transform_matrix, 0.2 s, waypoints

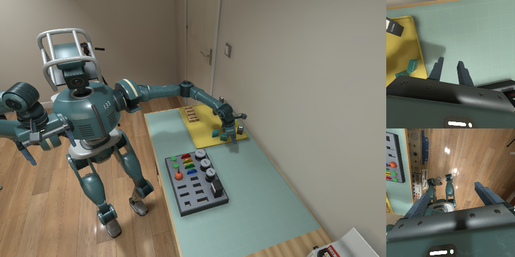R 355 -218 455, 0 0 -100, 0 -100 0, 110. L 526 564 132, 26 25 -93, 68 -73 0, 34. Base. Camera 1002 -220 984, -54 52 -66, 68 73 2
right matrix: 1.000 0.000 0.000 0.355 0.000 -1.000 0.001 -0.218 0.000 -0.001 -1.000 0.455; gripper: 0.110
left matrix: 0.680 0.685 0.262 0.526 0.639 -0.729 0.246 0.564 0.359 0.000 -0.933 0.132; gripper: 0.034
base: 0.000 0.000 0.000

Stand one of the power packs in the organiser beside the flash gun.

right matrix: 1.000 0.000 0.000 0.355 0.000 -1.000 0.000 -0.218 0.000 0.000 -1.000 0.455
left matrix: 0.710 0.639 0.296 0.502 0.588 -0.769 0.251 0.614 0.388 -0.004 -0.922 0.125
